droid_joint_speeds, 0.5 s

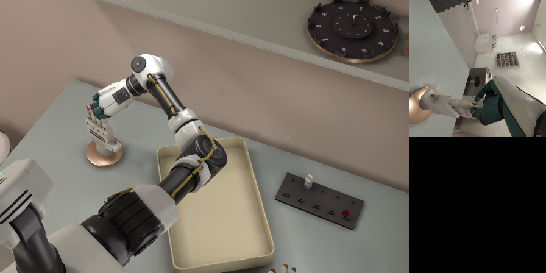R joints 21 58 77 106 -79 -117, 500 -463 1044, 65 12 -75, -8 99 8, 4, tips 15 33 124, 15 61 125, 7 43 74, -10 40 66, -21 39 59. Torso joints 446. Base. Camera -495 101 2290, 45 -44 -78, -71 -71 -1

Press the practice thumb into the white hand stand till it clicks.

[-0.18, 0.23, 0.30, -0.06, 0.25, 0.49, 0.96, 0.000, 0.000, 0.000, 0.000, 0.000, 0.000, 0.000, 0.000, 0.000, 0.000, 0.000, 0.000, 0.000, 0.000, 0.000, 0.000, 0.000, 0.000, 0.000]
